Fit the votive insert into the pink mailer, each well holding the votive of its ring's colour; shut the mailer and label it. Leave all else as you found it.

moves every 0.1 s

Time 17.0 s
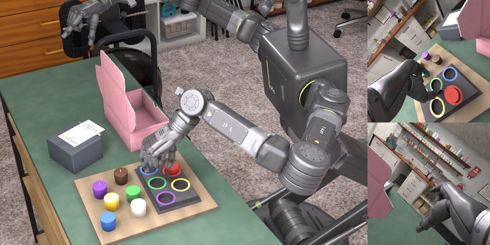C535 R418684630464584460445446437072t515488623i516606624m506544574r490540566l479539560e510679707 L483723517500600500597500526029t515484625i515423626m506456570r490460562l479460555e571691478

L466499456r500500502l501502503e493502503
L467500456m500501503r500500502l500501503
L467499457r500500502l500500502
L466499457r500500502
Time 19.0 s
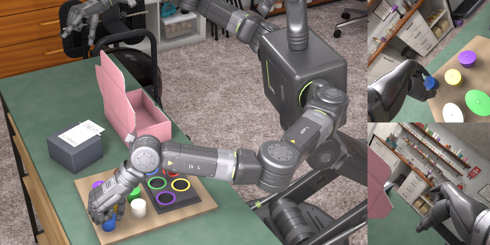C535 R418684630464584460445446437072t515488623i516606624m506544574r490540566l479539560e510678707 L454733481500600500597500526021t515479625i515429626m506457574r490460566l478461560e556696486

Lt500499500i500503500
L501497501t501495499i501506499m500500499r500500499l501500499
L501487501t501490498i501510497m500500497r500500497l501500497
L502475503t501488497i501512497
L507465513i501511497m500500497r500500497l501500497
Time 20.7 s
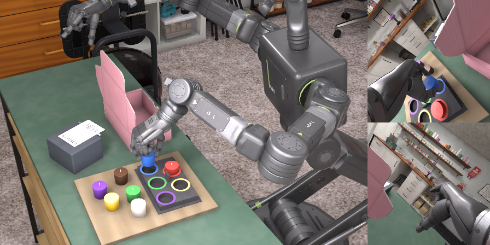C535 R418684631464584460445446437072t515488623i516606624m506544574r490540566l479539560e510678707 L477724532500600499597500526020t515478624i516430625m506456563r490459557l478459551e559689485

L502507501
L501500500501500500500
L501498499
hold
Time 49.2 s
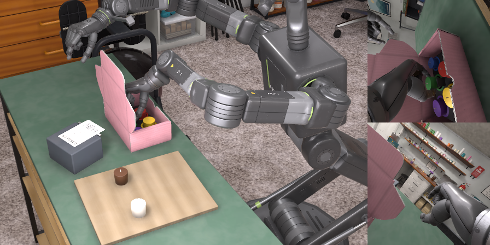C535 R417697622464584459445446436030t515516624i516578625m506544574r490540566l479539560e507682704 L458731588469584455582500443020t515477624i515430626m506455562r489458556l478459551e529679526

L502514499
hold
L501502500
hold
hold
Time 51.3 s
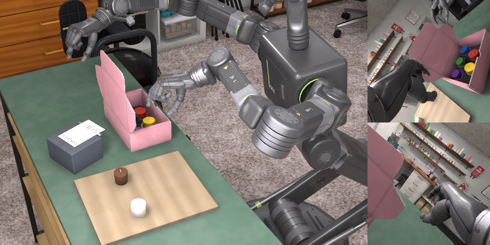C535 R417696622464584459445446436030t515516624i516578625m506544574r490540566l479539560e507682705 L486703559457588480589540479031t515485624i515421626m506457574r490460566l479462559e556675491

L505484459514488508500e532513474
L482487461514489508500l500499501e520517484
L460492465512490507500e505517492
R501500498 L450495470510492506500e495513499
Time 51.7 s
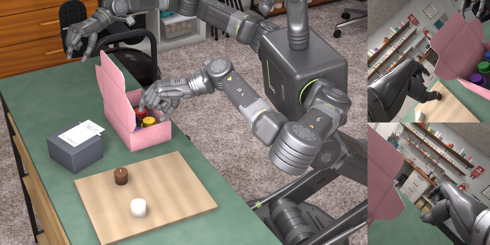C535 R417696622464584459445446436030t515516624i516578625m506544574r490540566l479539560e507682704 L478699545450586489586550500031t515485625i515421626m506457574r490460566l478461560e565680483

R506502492 L446497475508493506500e486512505
R510505484 L451498482507494505500e482508509
R513504479 L464499497505496504500
R513503479e499490495 L478501510
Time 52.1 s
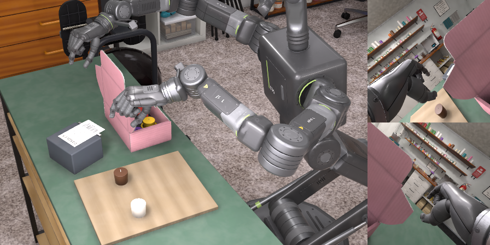C535 R420699616464584459445446436030t515516624i516578625m506544574r490540566l479539560e507681704 L460699541446584493584554510031t515485625i515421626m506457574r490460566l478461560e559683486

R509501487e500492496 L490501513
R505499495
hold
hold
hold
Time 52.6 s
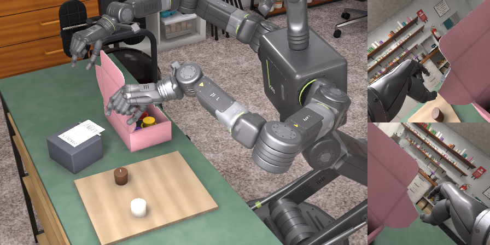C535 R421699613464584459445446436030t515516624i516578625m506544574r490540566l479539560e507678703 L459699543446584493583555510031t515485625i515421626m506457574r490460566l478461560e556683488

hold
hold
L502499501
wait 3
R505499499t500498500i500503500 L502498504t501502500i500498500
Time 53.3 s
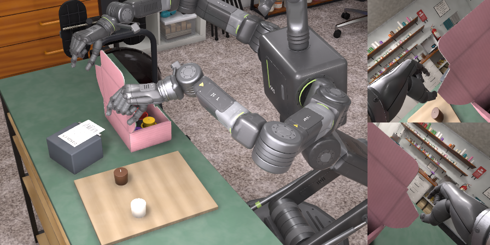C535 R421699613464584459445446436030t515516624i516578625m506544574r490540566l479539560e507678703 L459699543446584493583555510031t515485625i515421626m506457574r490460566l478461560e556683488

R510499499 L504498509
R515498500 L508498512
R516498502500501501500 L510498512t500501500
R515499500 L509498511
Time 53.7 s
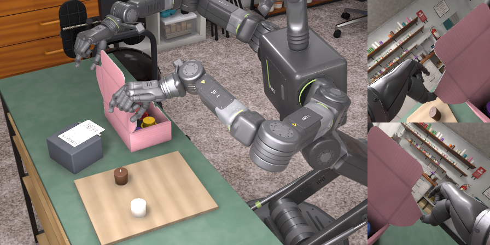C535 R425699614464584459445445437033t515514624i516580625m506544574r490540566l479539560e509677706 L461699547446584493583555510033t515487624i515420626m506457574r490460566l478461560e555683489

R514499497 L506499511
R514499497 L506499512
R516499498 L508499513
R518499499t506501500e507494506 L511499515t507498500
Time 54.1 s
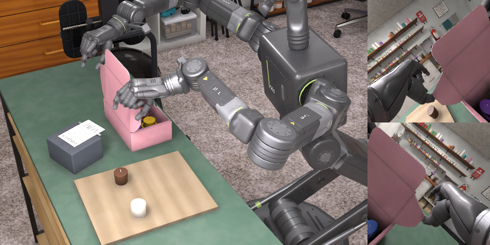C535 R430699614463584460445445437035t509512624i516580625m506544574r490540566l479539560e512675708 L463699551446584493583554510036t508489624i515420626m506457574r490460566l478461560e553682490

R519499498499499499500t508502500e508494507 L511499516501501500500t509496500
R519499496497493496500t510503501 L509499518505507500500t511495501
R517499494494487492500t510503501 L506499516509513501500t511495501
R515500494493483490500t508503501 L504499515512517500500
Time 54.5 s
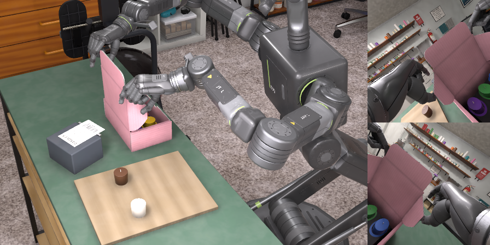C535 R437699613470584454448446434035t515512624i516580625m506544574r490540566l479539560e513678711 L467699557446584502584554506034t515487624i515420626m506457574r490460566l478461560e554683490

R514499493492482489500t506503500 L503499513513518500500t506496500
R513498491493482489500 L501499513514518500500t504497500e511511490
R512499489493482489500 L499501514513518499500t503497500
R511501487494482489500t503502500 L497502514513517499500t502498500
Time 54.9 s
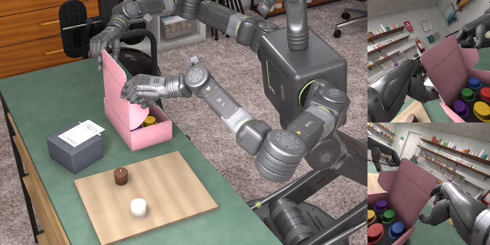C535 R442699609495582443457446428034t518513625i515580625m506544574r490540566l479539560e508688708 L467699564450582528584553495033t518486625i515420626m506457574r490460566l478461560e558688486

R512505488494483489500t502503500 L498505514512517498500t501498500
R516512495497488493500t501503500e493524492 L506512514508511499500t500498499i500500499
R520520503498494497500t500504500i499500500e503526507 L514518513504506501500
R518525507495496502500t499503500 L516524510501504506500t500498500
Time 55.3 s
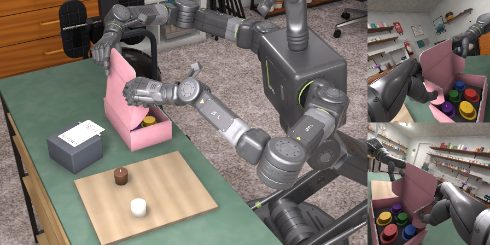C535 R448703608513578439464446424033t518514625i515581625m506544574r490540566l479539560e505697705 L468703569457578545583554487032t517485624i515420625m506457574r490460566l478461560e559693484

R512528506491494505500 L512527504501505511500t499502500i500498500
R506529504489494505500t499501500e504540502 L508529500503506512500t499504500i500497500
R503530504490495502500t499501500i501500500e504540499 L507528498505505509500i500498500
R502531506491496501500e505540497 L508520496508498503500t499507500i500496500
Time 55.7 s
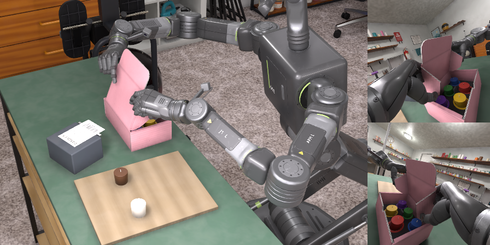C535 R451713610513570430472435429033t516515624i514581625m506544574r490540566l479539560e508710708 L472713570451570551575564484037t516488624i515416625m506457574r490460566l478461560e564706482

R503530508493496501500t499500500e506535497 L510511495511491497500t499504501i500499501
R502521507496498501500e505524498 L513503496513486495500t499509501i500494501
Rt499500500i500497501 L515500499513484495500t500509500i500494500
R501508500501500500500t499500500i501488500m500500499r500500499l500500499 L514500503511485496500t500505500
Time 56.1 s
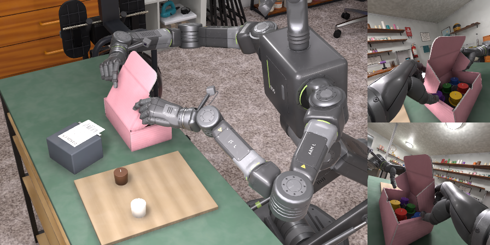C535 R451719612515565425475429434031t517521624i514590625m506544574r490540566l479539560e509719707 L476716569446565554579562505049t515497625i515411626m506457574r490460566l478461560e567717482

Rt499502500i502481500m500500497r500500497l501500497 L511500505508487497500t500500499
Rt499507499i503472498 L505500508504491499500t500498500
Rt500512498i502476498m500500497r500500497 L500502509502494501500i500501500
Rt499507499i501485499m500500497r500500497l501500498 L497507508501497502500
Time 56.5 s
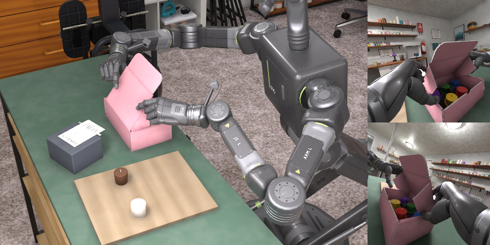C535 R451719612515565425475429434025t517523624i515583625m506544571r490540563l479539557e509719707 L478716572440562551578559520050t515498624i515409625m506457574r490460566l478461560e563723485

R502503500t499503499i500491499r500500498 L498513505
R501495501t500501500i501497500m500500501r500500501l500501500 L499510502
R499485502t499502500i501494500m500500505r500500504l500500504e497499497
R496470506502502500500t501518496i502479498m500500502r500501502l500500502
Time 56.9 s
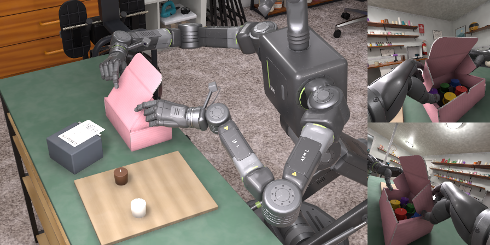C535 R451718612515565426475430433024t516524624i515581625m506544571r490540563l479540557e509719707 L477719573438560551577560522048t518495625i515406625m506457574r490460566l478461560e563727487

R496459507502505500500t501521494i502477496m500500498r500501499l500500499 L501503500t495504499i500504501
R499448507504510499500t502520494i502479495r500500497 Li500505501
R505443503506515499500t499486504i499505502m500500502r500500502l500500502 Lt494504499i500506501
R507450501506515499500m500499504r500500502l500500502e507464516 Lt493505499i500507501
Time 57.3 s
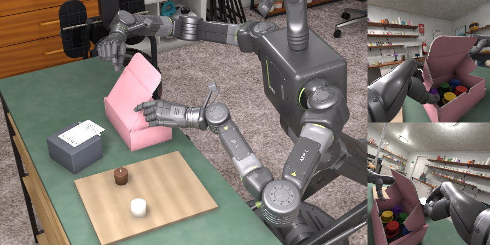C535 R450700615508569428467433433000t517541620i517559622m506544570r491540563l479540557e510710710 L477719573438560551577560522048t518495625i515406625m506457574r490460566l478461560e563727487

R505471500i498511503r499500503
R502491500501504499500t499493501m500500502l500500501 Lt493506499i501508501
Ri499501500r500500501 Lt493506499
R501499499500500500500 Lt492507499i501508501
